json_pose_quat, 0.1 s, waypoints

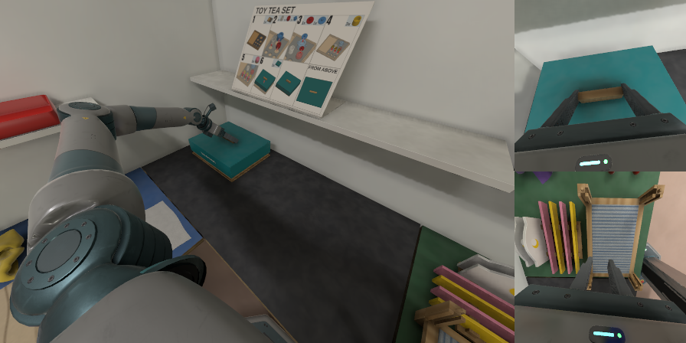R 393 -387 982, 0 3 -100, -98 21 0, 37. L 679 687 881, 71 -5 -70, -8 -100 0, 100. Base. Head 38 42. Camera 120 53 1378, 58 46 -67, 62 -79 0
{"right": {"position": [0.393, -0.387, 0.982], "rotation": [0.010, -0.627, 0.779, 0.009], "gripper": 0.037}, "left": {"position": [0.679, 0.687, 0.881], "rotation": [0.014, 0.922, -0.035, 0.385], "gripper": 0.100}, "base": [0.000, 0.000, 0.000], "head": [0.663, 0.734]}

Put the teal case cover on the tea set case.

{"right": {"rotation": [0.009, -0.628, 0.778, 0.011]}, "left": {"position": [0.679, 0.687, 0.876], "rotation": [0.011, 0.921, -0.032, 0.387], "gripper": 0.090}, "head": [0.647, 0.736]}
